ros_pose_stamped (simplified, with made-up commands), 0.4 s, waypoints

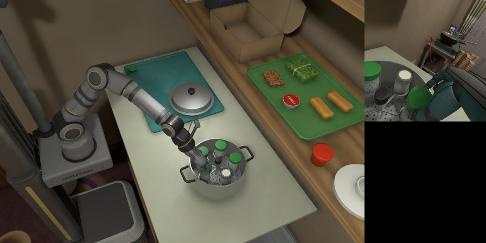R 506 -337 966, 38 3 -93, 9 -100 0, 27, tips 13 12 105, 12 66 106, 5 38 53. Base. Camera 192 -879 1952, 24 60 -76, 93 -38 -1
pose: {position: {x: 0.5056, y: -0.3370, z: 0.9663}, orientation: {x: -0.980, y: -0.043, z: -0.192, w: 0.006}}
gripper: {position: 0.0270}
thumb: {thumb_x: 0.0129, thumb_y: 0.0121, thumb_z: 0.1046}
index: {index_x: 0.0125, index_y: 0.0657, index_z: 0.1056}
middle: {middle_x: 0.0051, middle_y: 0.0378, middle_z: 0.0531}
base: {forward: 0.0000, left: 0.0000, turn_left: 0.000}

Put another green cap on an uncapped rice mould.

pose: {position: {x: 0.5045, y: -0.3363, z: 0.9423}, orientation: {x: -0.980, y: -0.042, z: -0.193, w: 0.005}}
gripper: {position: 0.0125}
thumb: {thumb_x: 0.0129, thumb_y: 0.0161, thumb_z: 0.1046}
index: {index_x: 0.0125, index_y: 0.0617, index_z: 0.1056}
middle: {middle_x: 0.0051, middle_y: 0.0369, middle_z: 0.0543}
base: {forward: 0.0003, left: 0.0005, turn_left: 0.001}
